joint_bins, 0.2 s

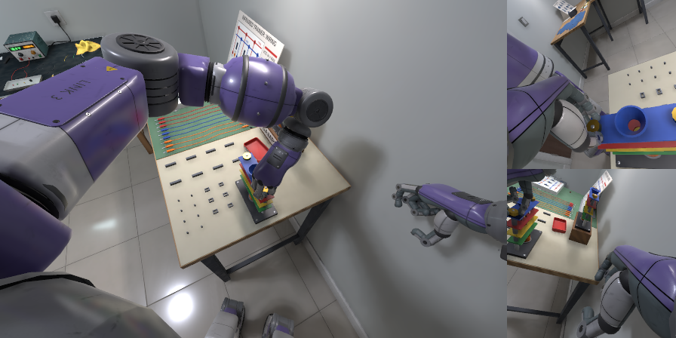R joints 26 93 -39 133 67 -32 28, 327 -247 202, -7 16 -98, 91 42 0, 30, tips 16 16 107, 16 78 108, 6 44 74, -10 40 66. L joints 94 16 -104 87 110 -100 -134, 346 58 167, 0 0 -100, 91 -42 0, 16, tips 16 -30 124, 24 -61 126, 7 -62 125, -10 -43 56. Torso joints 523. Base. Camera 93 20 605, 56 16 -82, 27 -96 0

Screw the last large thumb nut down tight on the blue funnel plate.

128 128 128 128 128 128 128 80 128 128 128 128 128 128 128 128 128 128 128 128 127 132 130 128 131 132 142 4 128 134 130 128 124 129 128 125 129 128 127 128 128 128 128 128
